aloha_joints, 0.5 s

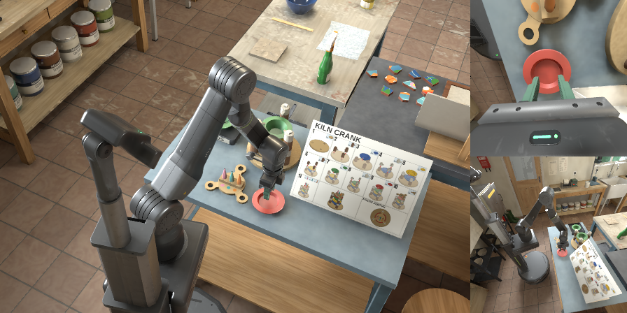R joints 34 49 100 0 30 -111, 384 -297 61, 1 0 -100, 97 -23 1, 38. Torso joints 520. Base. Camera -767 -372 1531, 65 12 -75, 21 -98 3
[0.593, 0.855, 1.750, 0.007, 0.532, -1.936, 0.34, 0.520, 0.000, 0.000, 0.000]

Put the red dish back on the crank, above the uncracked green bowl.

[0.601, 0.884, 1.757, 0.000, 0.494, -1.938, 0.34, 0.520, 0.000, 0.000, 0.000]
